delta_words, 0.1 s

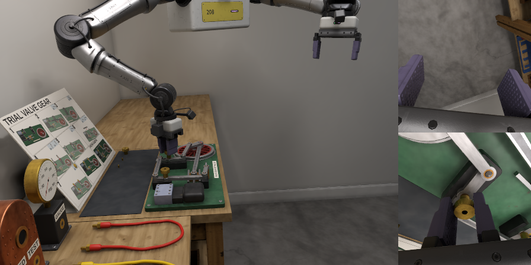R -121 374 994, 0 100 -1, 76 0 -65, 24. L 389 107 982, -11 99 -11, -84 -3 54, 94. Base. Camera 450, -2 31 95, 100 6 0

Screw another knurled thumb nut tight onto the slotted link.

R down 1 near 1 cw 23 open 10 L right 0 B500500500
